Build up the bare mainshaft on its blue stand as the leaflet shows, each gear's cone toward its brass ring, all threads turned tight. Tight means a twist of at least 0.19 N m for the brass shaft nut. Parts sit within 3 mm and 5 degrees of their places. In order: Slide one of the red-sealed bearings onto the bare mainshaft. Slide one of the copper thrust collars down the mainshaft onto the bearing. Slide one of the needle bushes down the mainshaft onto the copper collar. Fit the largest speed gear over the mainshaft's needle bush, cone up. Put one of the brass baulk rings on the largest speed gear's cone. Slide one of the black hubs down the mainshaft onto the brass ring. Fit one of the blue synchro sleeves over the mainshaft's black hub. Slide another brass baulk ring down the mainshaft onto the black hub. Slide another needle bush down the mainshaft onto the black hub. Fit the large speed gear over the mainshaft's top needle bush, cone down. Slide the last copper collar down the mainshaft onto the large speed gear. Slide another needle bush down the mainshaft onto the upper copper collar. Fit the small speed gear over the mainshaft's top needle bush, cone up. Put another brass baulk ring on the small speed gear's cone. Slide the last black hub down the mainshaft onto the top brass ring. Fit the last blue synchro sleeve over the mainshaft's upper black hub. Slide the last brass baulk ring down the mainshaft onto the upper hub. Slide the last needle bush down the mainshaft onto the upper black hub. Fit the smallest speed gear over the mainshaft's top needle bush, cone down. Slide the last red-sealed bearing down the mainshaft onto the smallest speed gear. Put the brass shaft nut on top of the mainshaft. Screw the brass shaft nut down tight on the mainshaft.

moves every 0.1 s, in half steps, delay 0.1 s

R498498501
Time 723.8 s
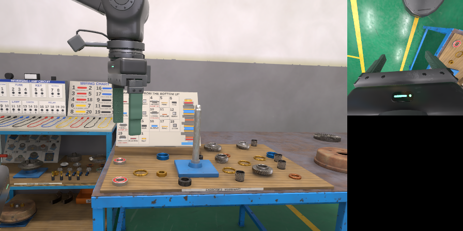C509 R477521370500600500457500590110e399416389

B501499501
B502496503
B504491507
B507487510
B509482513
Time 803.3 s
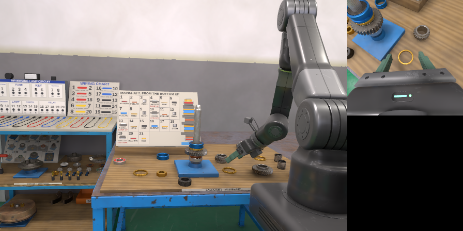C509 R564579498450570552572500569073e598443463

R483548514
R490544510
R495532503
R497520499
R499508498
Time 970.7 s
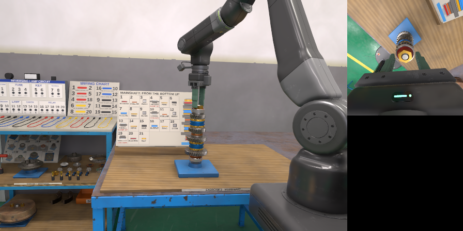C509 R526523500500600500548500588056e561422425

R502420499
R502412499
R503416496
R503432496
R502450499
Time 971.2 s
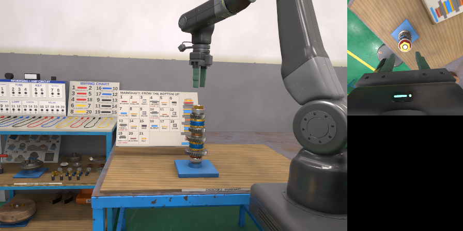C509 R526503500500600500548500588056e565419419

R500472500
hold
hold
hold
hold
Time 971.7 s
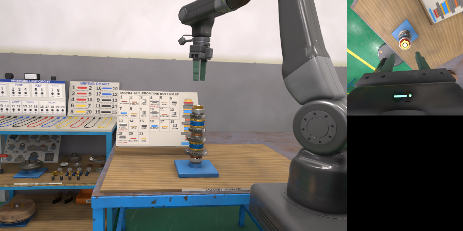C509 R526499500500600500548500588056e566419419

hold
hold
hold
hold
hold
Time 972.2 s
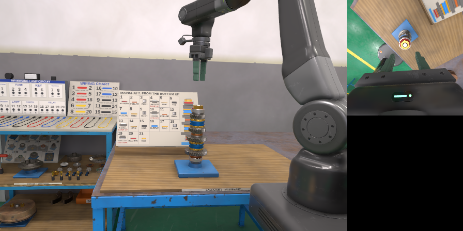C509 R526499500500600500548500588056e565419419

done
